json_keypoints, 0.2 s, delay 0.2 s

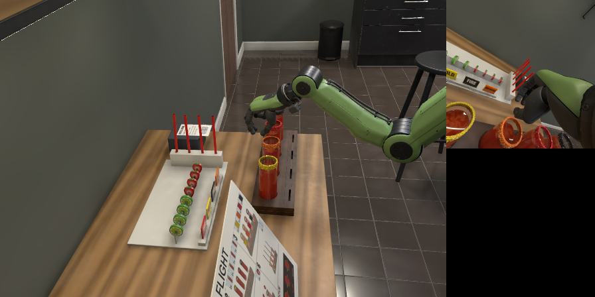R 646 -199 1027, 17 -8 -98, 99 -2 17, 12, tips 16 35 123, 23 62 124, 6 62 124, -10 40 64. Base. Camera 291 772 1644, 37 -75 -55, -91 -41 -6
{"arm": {"points": [626.6, -190.1, 1144.6, 630.4, -198.8, 1023.9, 662.4, -199.4, 1029.3], "thumb": [15.9, 34.6, 122.6], "index": [23.4, 61.9, 124.5], "middle": [6.3, 62.1, 123.8], "ring": [-10.4, 40.4, 63.7]}, "base": [0.0, 0.0, 0.000]}

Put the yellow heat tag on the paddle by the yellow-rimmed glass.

{"arm": {"points": [629.9, -187.8, 1143.7, 629.1, -196.7, 1022.3, 669.7, -197.4, 1029.1], "thumb": [14.9, 28.6, 124.6], "index": [23.4, 64.9, 125.5], "middle": [6.3, 65.1, 125.8], "ring": [-10.4, 40.5, 65.3]}, "base": [32.1, 3.0, 0.197]}
